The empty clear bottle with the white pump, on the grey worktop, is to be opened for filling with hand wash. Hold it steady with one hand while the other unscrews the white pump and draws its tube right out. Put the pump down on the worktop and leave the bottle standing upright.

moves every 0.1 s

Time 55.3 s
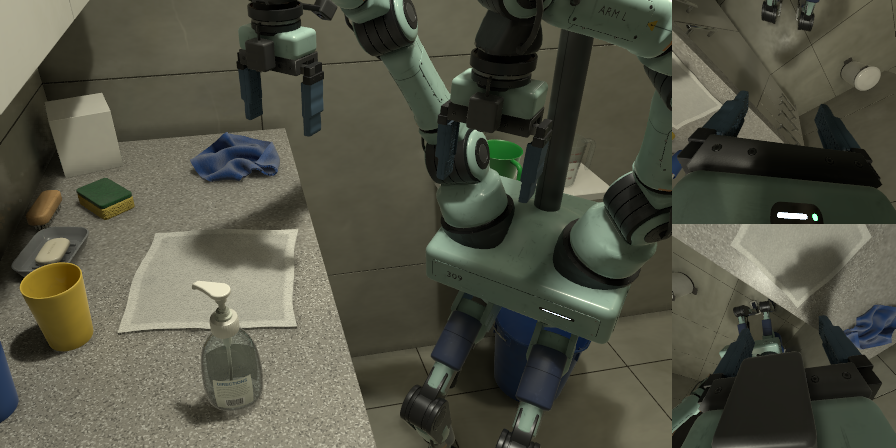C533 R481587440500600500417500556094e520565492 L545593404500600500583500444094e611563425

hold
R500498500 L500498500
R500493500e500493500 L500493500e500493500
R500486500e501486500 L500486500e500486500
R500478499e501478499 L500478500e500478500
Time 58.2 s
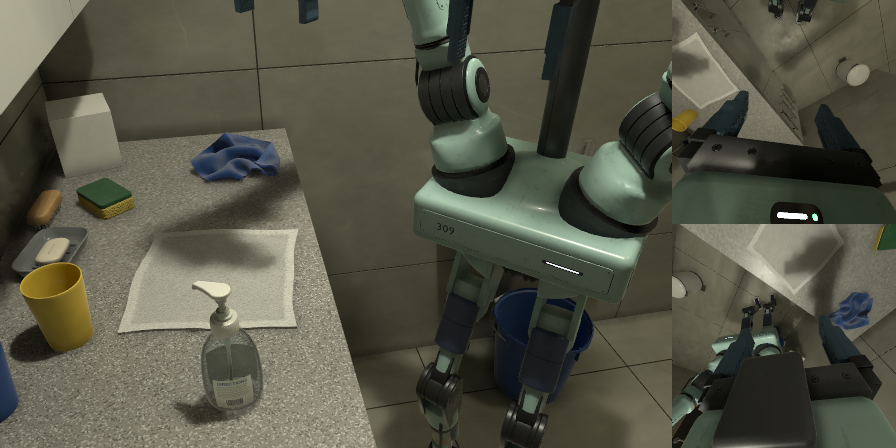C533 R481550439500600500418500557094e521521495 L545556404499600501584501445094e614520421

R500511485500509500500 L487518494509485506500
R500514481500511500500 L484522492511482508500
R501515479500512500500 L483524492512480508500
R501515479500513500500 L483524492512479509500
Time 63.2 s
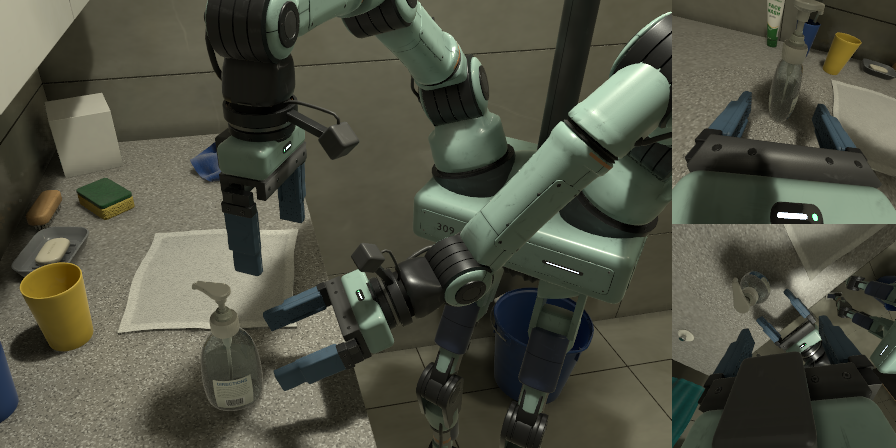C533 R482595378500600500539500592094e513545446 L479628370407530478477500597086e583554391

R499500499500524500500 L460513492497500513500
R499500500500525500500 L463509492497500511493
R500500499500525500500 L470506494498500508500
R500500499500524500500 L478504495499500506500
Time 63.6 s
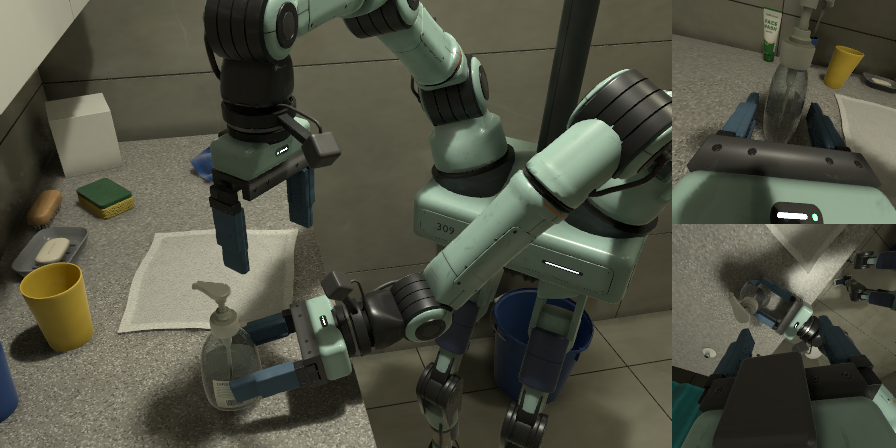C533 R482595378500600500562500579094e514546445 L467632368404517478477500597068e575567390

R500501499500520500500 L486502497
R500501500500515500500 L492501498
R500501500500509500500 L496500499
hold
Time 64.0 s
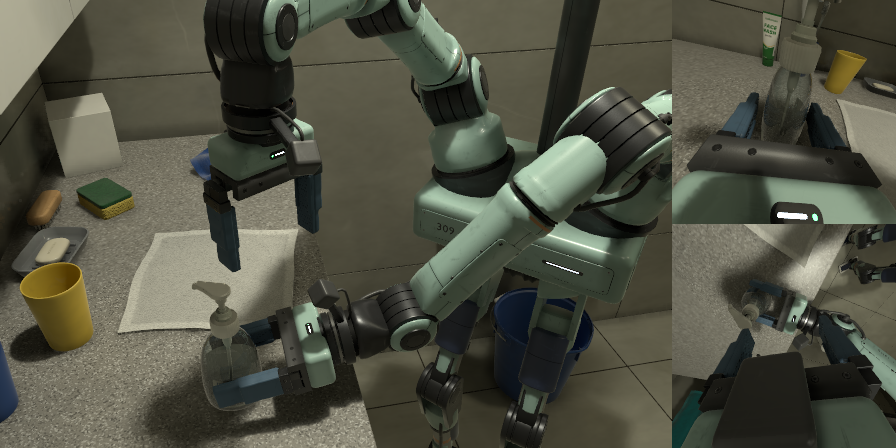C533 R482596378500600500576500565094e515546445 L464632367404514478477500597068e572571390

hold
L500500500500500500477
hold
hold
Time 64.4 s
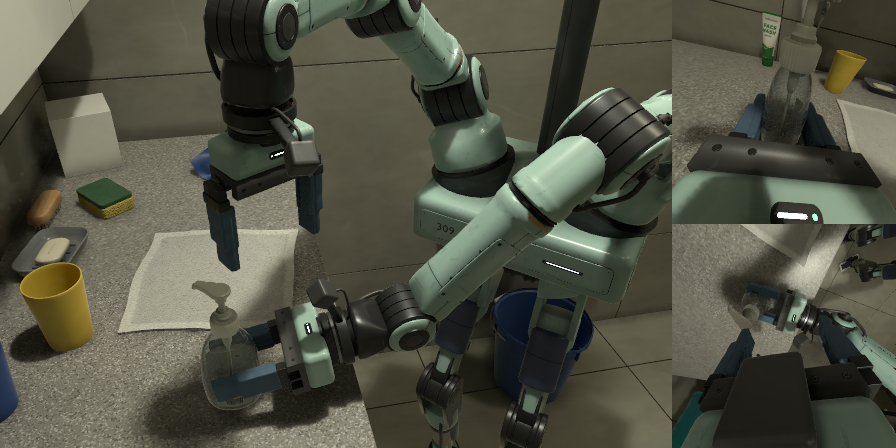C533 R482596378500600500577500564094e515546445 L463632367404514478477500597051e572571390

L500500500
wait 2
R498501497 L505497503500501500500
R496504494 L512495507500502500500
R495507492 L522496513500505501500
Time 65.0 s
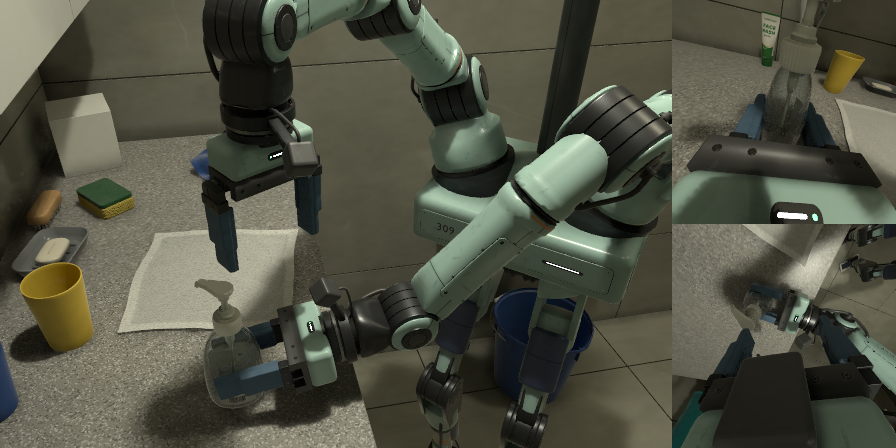C533 R482596377500600500577500564094e515547444 L465632368403514478478500598050e573570390

R495508492 L529498518500507501500
R496507493 L527502517500507500500
R497505495 L521503513500505500500
R498503497 L512503508
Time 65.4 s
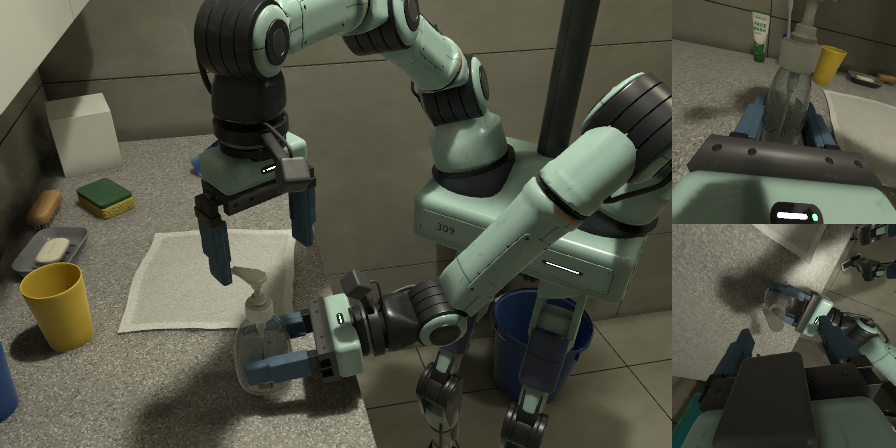C533 R480598375500600500577500564094e514551441 L473632373402514485485500599050e578566387

L507503504500502500500
hold
hold
hold
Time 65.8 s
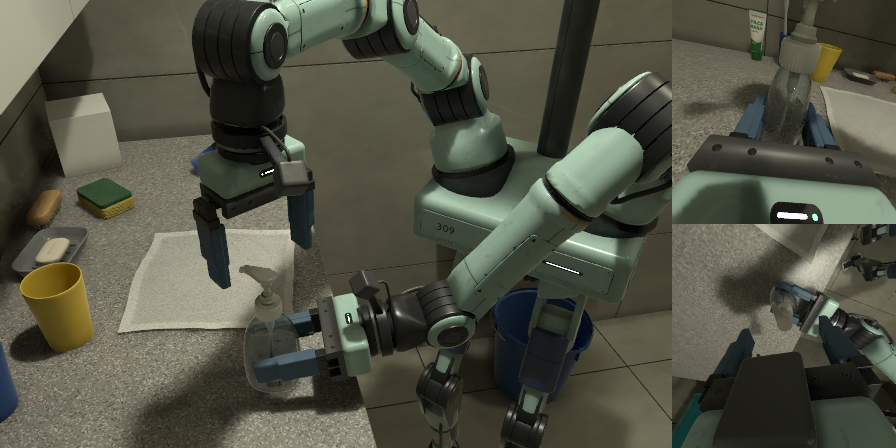C533 R480599375500600500577500564094e514551441 L475632374402514487486500599050e579566387

hold
R500511500500497500495
R500523500500495500473
R499537500500494500500
R499543500500495500486
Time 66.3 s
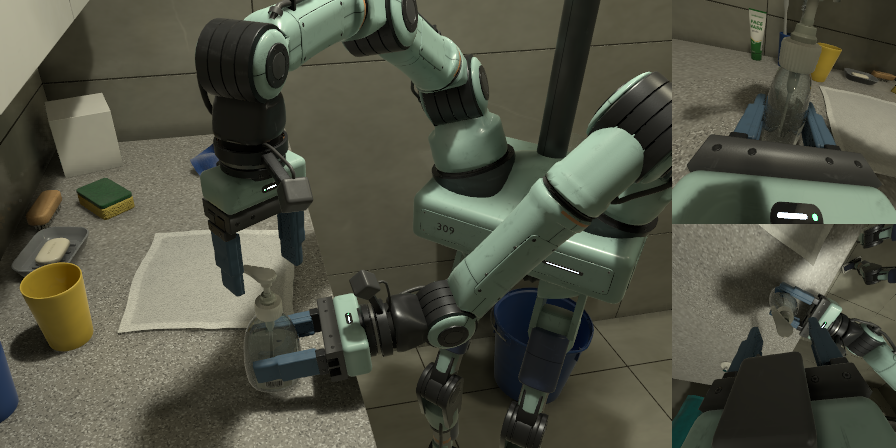C533 R480604375500600500574500567067e513551441 L475632374402514487486500599050e579566387

R499541500
R500532500
R500520500
hold
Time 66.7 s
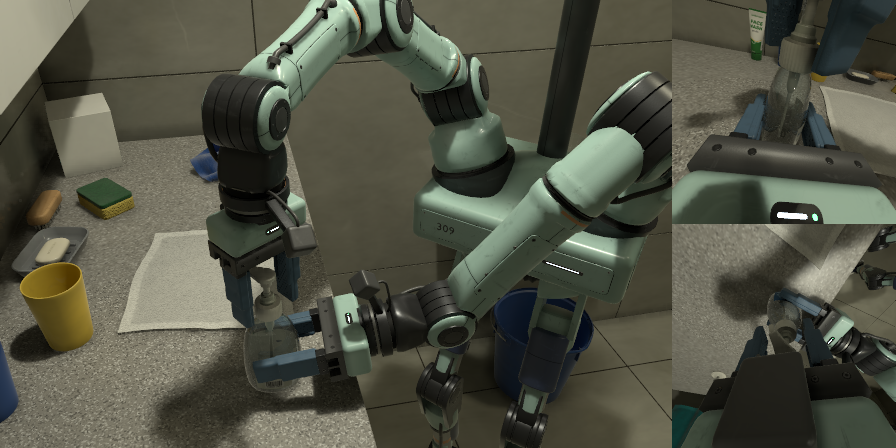C533 R480616375500600500572500569053e512551442 L475632374402514487486500599050e579566387

hold
R500501500500500500460
R500500500500500500460
R500500500500500500467
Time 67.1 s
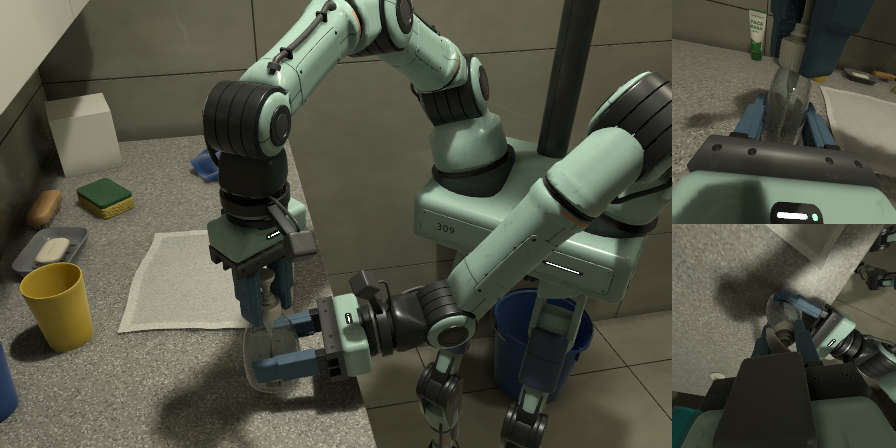C533 R480617375500600500572500569031e512551442 L475632373402514486486500599050e579566387

L500501500
R500500500500498500500
R500500500500488500500
R500500499500475500500
R500500499500457500500
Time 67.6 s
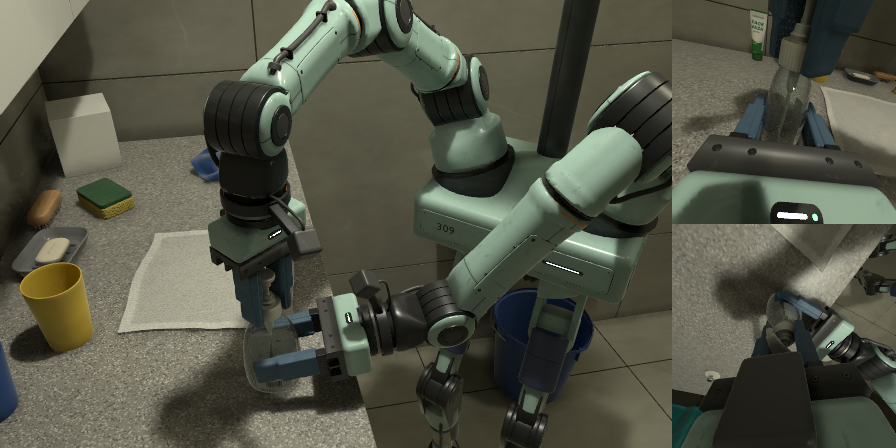C533 R480617375500600500565500576031e512551442 L475632373402514486486500599050e579566387

R500499500500443500500
R500499500500434500500
R500499500500430500500
R499499500500429500500
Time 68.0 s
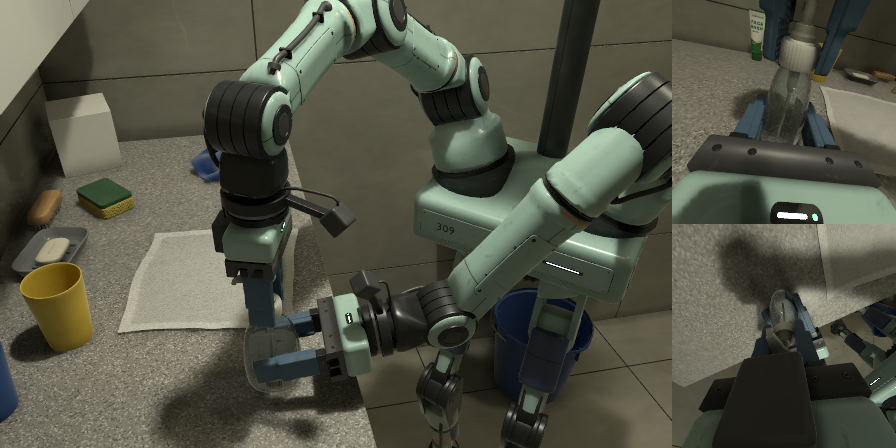C533 R480616374500600500504500600031e510552443 L475632374402514486486500599050e579566387

R499499500500429500500
R499499500500429500500
R500499500500429500500
R500499500500429501500
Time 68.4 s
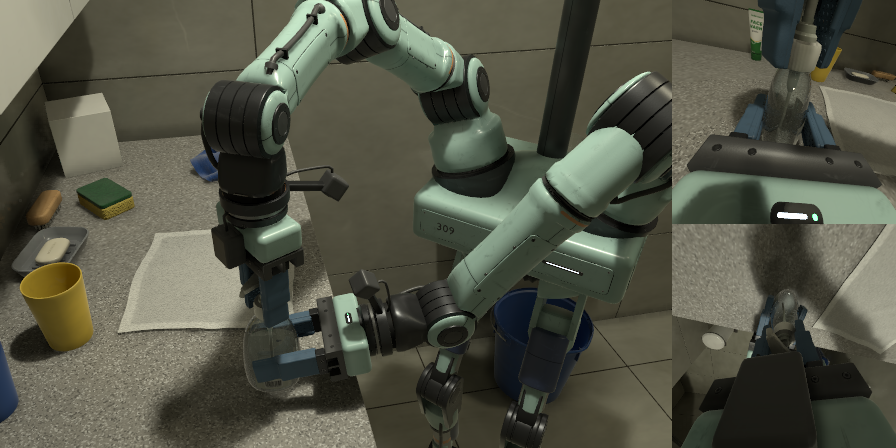C533 R480616374500600500440500580031e507553444 L475632374402514487486500599050e579566387

R500499501500429501500
R499499501500428501500e491504504
R499499501500428501500
R499499500500429500500
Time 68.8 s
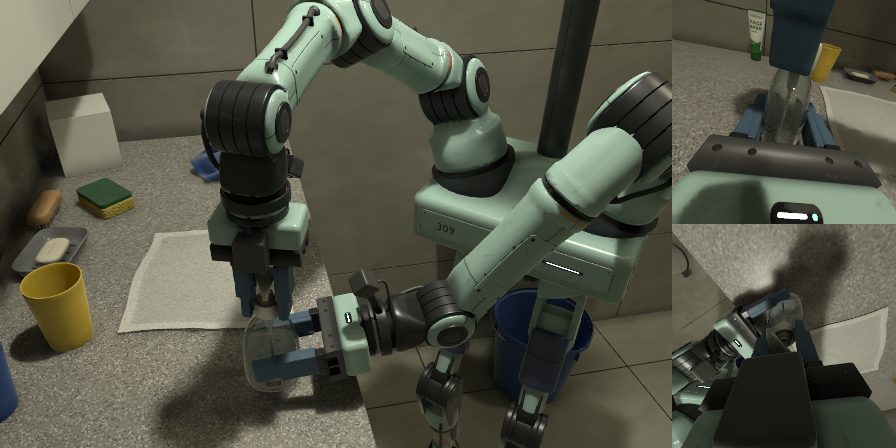C533 R480616374500600500400500504031e505554445 L475632374402514487487501599050e579566387

R499499500500429501500
R499499500500429501500
R499499500500429501500
R499499500500428501500
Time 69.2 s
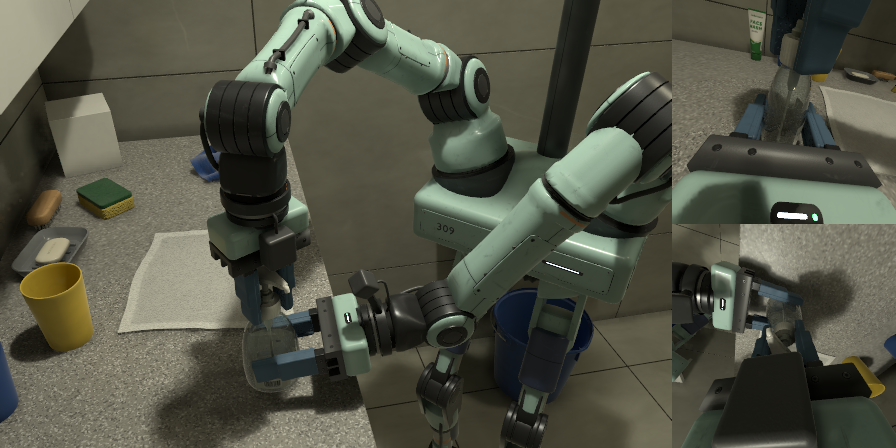C533 R480616374500600500427501432031e503556446 L475632374402514487487500599050e579566387

R499499500499428501500
R499499500499429500500
R499499500499429500500
R499499500499429501500
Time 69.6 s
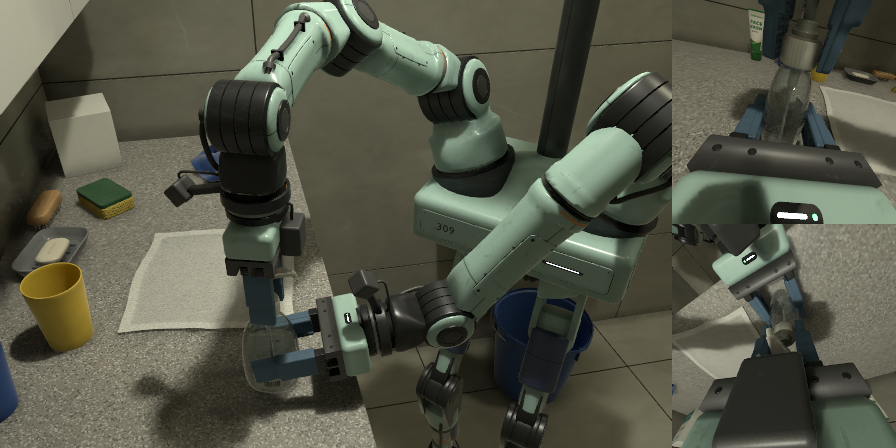C533 R480616375501600500496500400031e501557446 L475632374402514487486500599050e579566387

R499499499499429501500
R499499499499428501500e493507502
R499499499499432500500
R499499499499450500500
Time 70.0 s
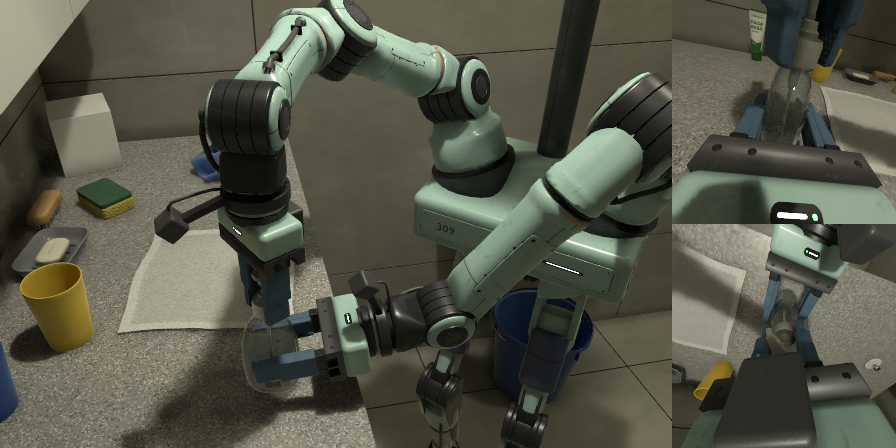C533 R480616375500600500568500427031e500559447 L475632373402514486486500599050e579566387

hold
hold
hold
hold
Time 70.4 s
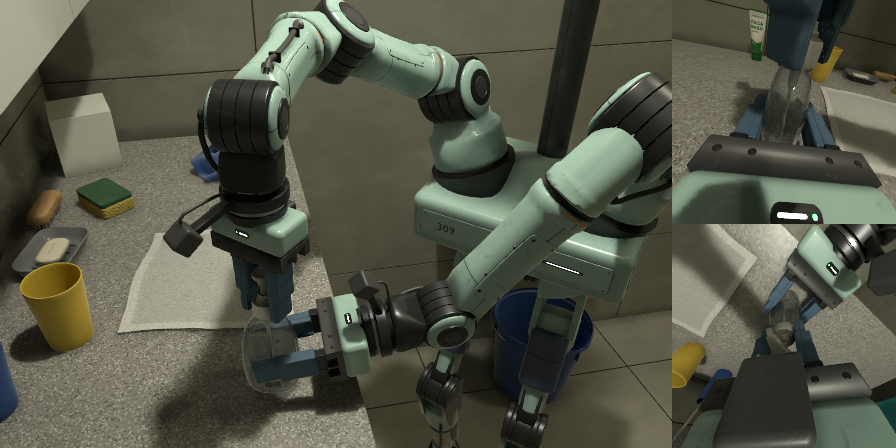C533 R480616375500600500584500445031e499560447 L475632373402514486486500599050e579566387

hold
R500500499500508501540
R500500499500518501540
R500500499500537500540
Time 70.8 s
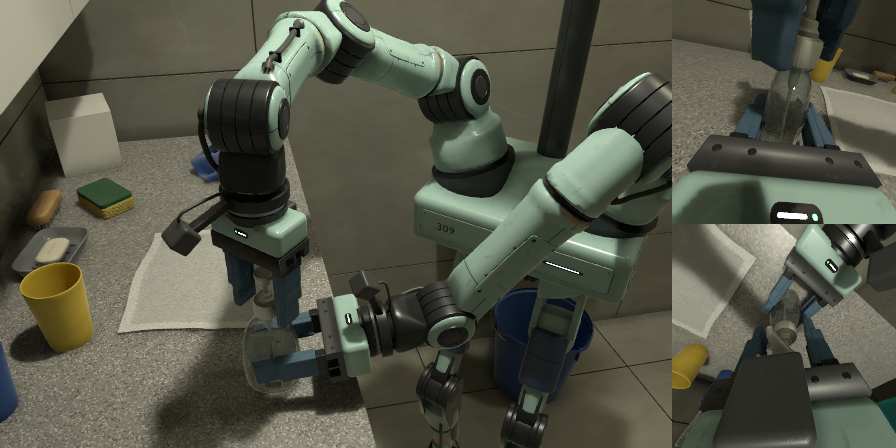C533 R480616374500600500580500440069e499560447 L475632373402514486486500599050e579566387

R500500500500554500525
R500500500499566500500
R500500500500571500500
R500500500500573500500
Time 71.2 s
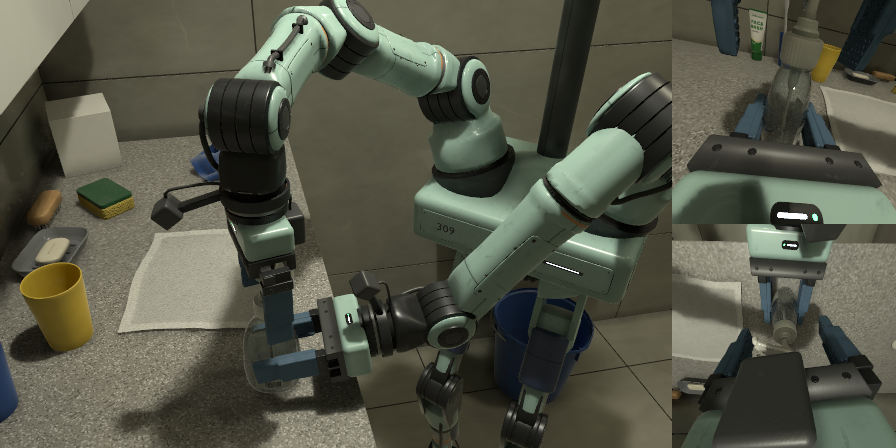C533 R480616374500600500528500404094e501558446 L475632373402514486486500599050e579566387

R500500500500573500500
R500500500500573500500
R500500500500574500500
R500500500500574500500
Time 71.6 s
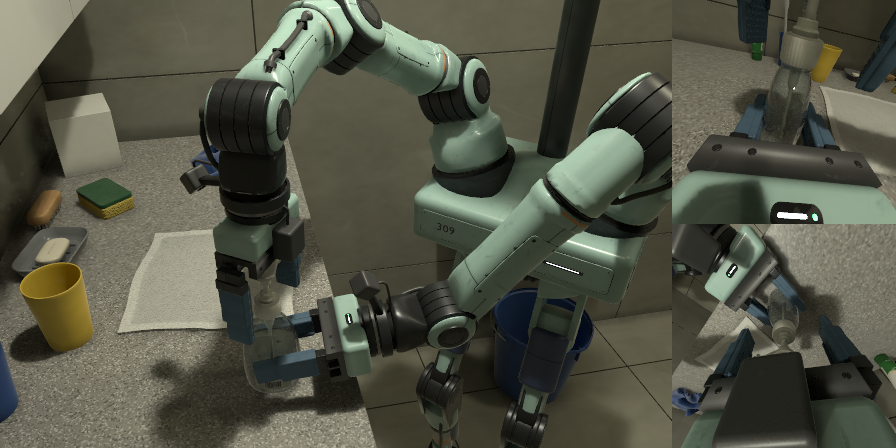C533 R480616375500600500450500414094e503556446 L475632373402514486486500599050e579566387

R500500500500574500500e503496499
R500500500500574500500
R500500500500574500500
R500500500500574500500
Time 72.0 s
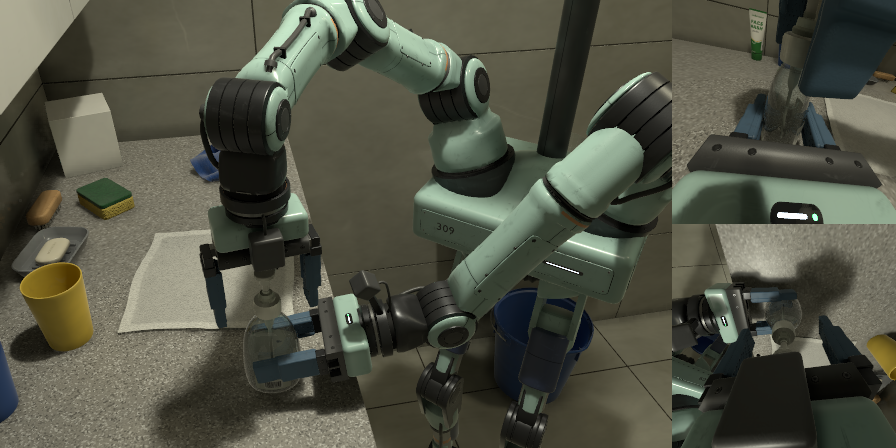C533 R480616374500600500402500478094e504555445 L475632373402514487486500599050e579566387

R500500500500574500500
R500500500500574500500
R500500500499574500500
R500500500499574500500
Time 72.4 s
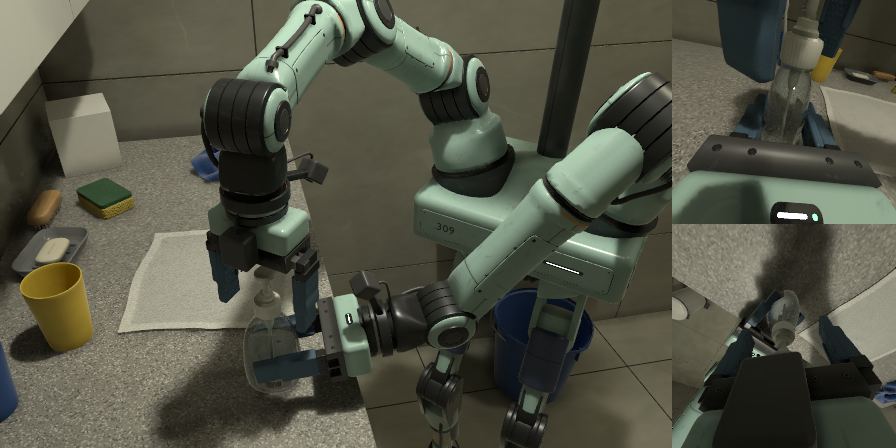C533 R480616375500600500412500548094e507553444 L475632373402514487486500599050e579566387

R500500500500574500500
R500500500500573499500
R500500499500573500500
R500500500500574500500
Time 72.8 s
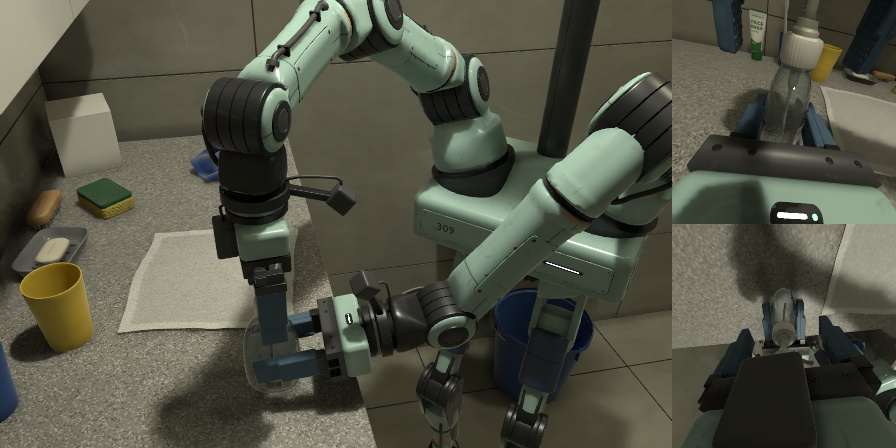C533 R480616375500600500484500599094e509552443 L475632373402514487486500599050e579566387

R499500500500574500500
R499500500500574500500
R499500500500574500500
R500500500500574500500e505498498
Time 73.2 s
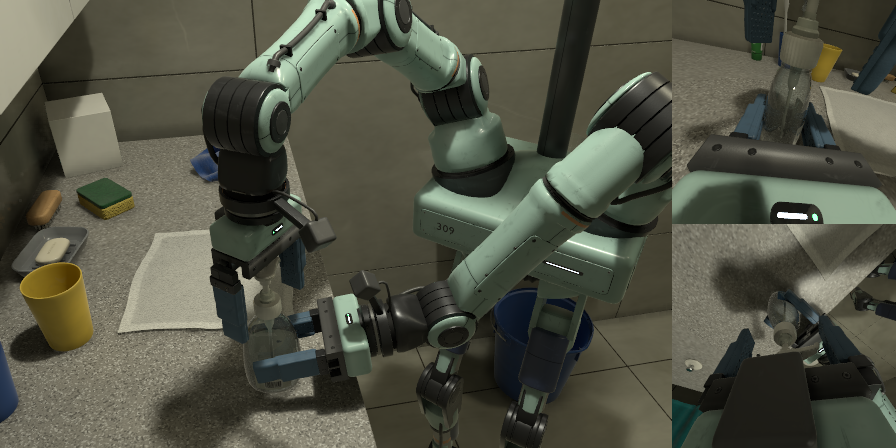C533 R480616375500600500553500585094e512551442 L475632373402514487486500599050e579566387

R500500500500574500500
R500500500500574500500
R500500500500570500470
R500500500500554500500
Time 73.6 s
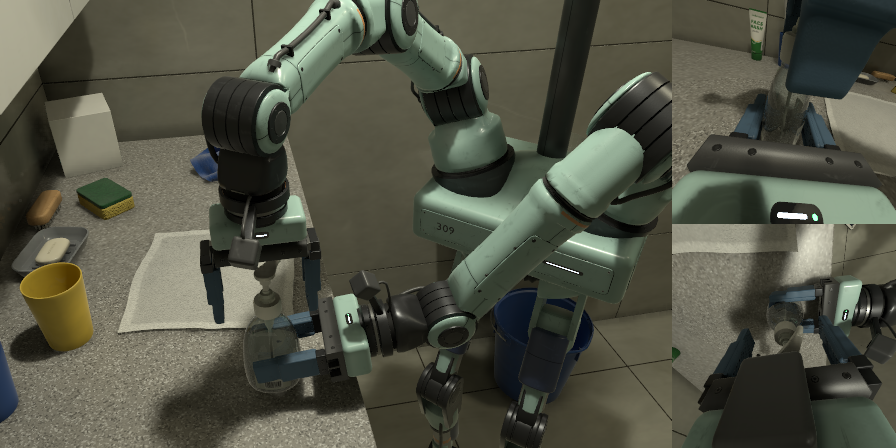C533 R480616375500600500598500519094e514551441 L475632373402514487486500599050e579566386

R500500500500534500500
R500500500500517500500
hold
hold
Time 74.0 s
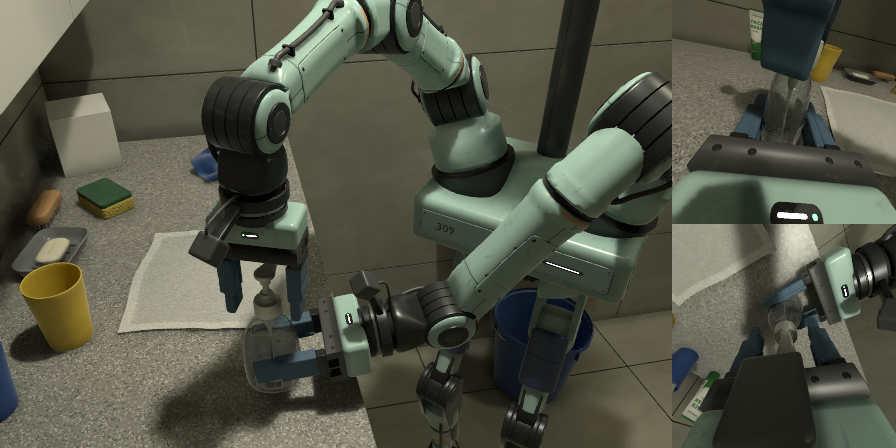C533 R480616375500600500598500480064e515550440 L475632373402514487486500599050e579566386

hold
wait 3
R500500500500500500460
R500500500500500500460
R500500500500500500460
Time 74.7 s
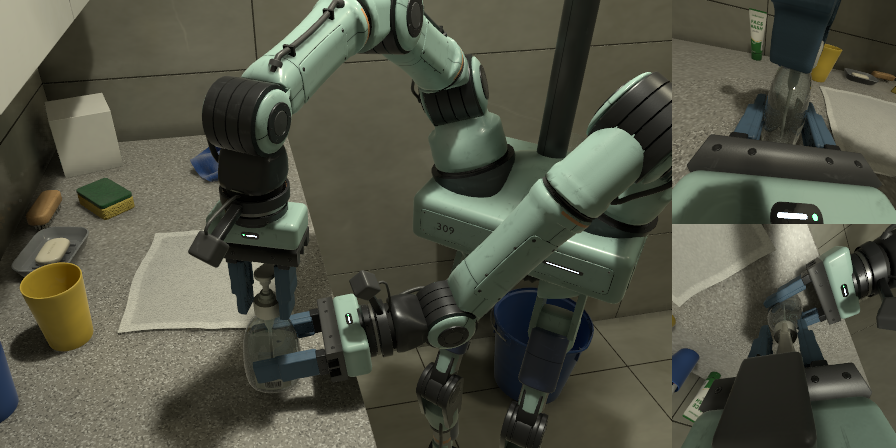C533 R480616375500600500598500479032e515550440 L475632373402514487486500599050e579566387

R499500500500500500468
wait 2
R499500500500493500500
R499500500500480500500
R499500500500463501500
